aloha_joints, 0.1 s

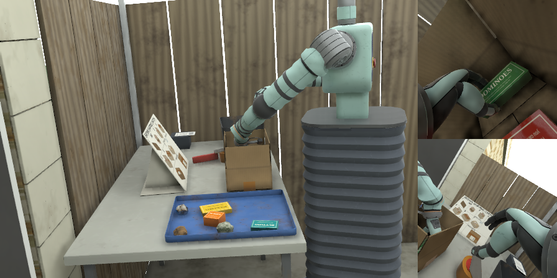R joints -13 55 -1 118 102 -34 -20, 389 -289 287, 34 47 -82, 77 36 53, 52, tips 13 7 104, 18 71 105, 3 72 105. L joints 53 4 -79 45 87 -34 -20, 434 -97 51, -1 0 -100, -32 95 0, 40, tips 13 -15 104, 18 -67 106, 4 -67 106. Torso joints 410. Base. Camera -116 1678 660, 36 -90 -25, -93 -35 -8
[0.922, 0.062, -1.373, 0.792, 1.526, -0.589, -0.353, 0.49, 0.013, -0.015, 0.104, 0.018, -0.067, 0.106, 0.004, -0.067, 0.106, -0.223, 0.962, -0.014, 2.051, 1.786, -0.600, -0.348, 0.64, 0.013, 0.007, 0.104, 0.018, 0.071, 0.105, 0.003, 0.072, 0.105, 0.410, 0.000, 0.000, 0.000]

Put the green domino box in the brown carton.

[0.890, -0.001, -1.333, 0.661, 1.583, -0.569, -0.509, 0.31, 0.013, -0.034, 0.100, 0.018, -0.058, 0.105, 0.003, -0.057, 0.103, -0.223, 0.961, -0.014, 2.051, 1.788, -0.601, -0.350, 0.64, 0.013, 0.007, 0.104, 0.018, 0.071, 0.105, 0.003, 0.071, 0.105, 0.410, 0.000, 0.000, 0.000]
